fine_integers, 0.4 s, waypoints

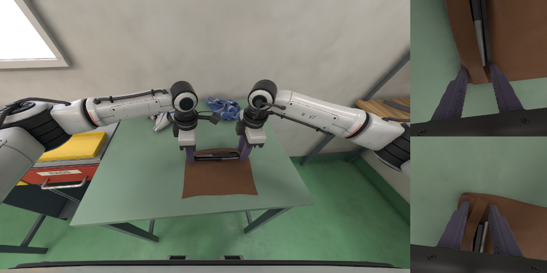R 462 -146 867, 0 0 -100, -100 -5 0, 34. L 455 54 867, 0 0 -100, -100 -6 0, 39. Base. Head 0 48. Camera 149 0 1315, 67 0 -74, 0 -100 0
46234,-14649,86675,-22767,21599,-9,3392,45491,5427,86666,-22816,21550,-21,3900,0,0,0,-8,8392

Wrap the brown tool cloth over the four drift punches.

45752,-14611,86682,-22779,21616,-39,2092,45024,5426,86675,-22820,21547,-21,2335,-5,-2,0,-9,8396
